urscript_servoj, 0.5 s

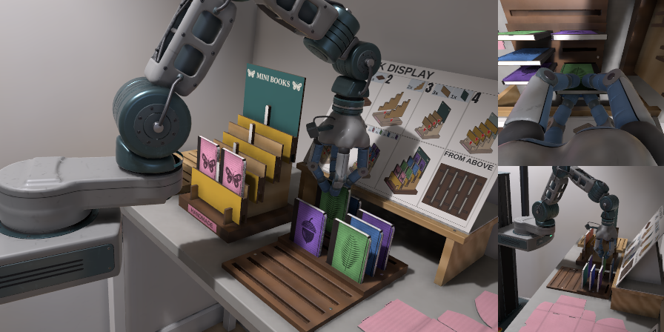R joints 12 -4 20 104 0 56 -63, 600 -93 145, 0 0 -100, 59 81 0, 12, tips 0 -16 156, 15 0 157, 0 15 157, -15 0 157. Torso joints 592. Base. Camera 2 -690 492, 50 79 -36, 86 -51 8
servoj([0.2155, -0.0638, 0.3553, 1.8117, -0.0012, 0.9734, -1.0950])
rq_move(236)
set_thumb([0.000, -0.016, 0.156])
set_index([0.015, 0.000, 0.157])
set_middle([0.000, 0.015, 0.157])
set_ring([-0.015, 0.000, 0.157])
set_torso([0.592])
set_base([0.000, 0.000, 0.0000])

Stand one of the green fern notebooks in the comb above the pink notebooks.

servoj([0.1841, -0.0833, 0.0172, 1.8918, -0.0018, 1.2343, -1.0439])
rq_move(255)
set_thumb([0.000, -0.007, 0.151])
set_index([-0.002, 0.000, 0.147])
set_middle([0.000, -0.002, 0.148])
set_ring([0.001, 0.000, 0.147])
set_base([0.000, 0.000, -0.0003])
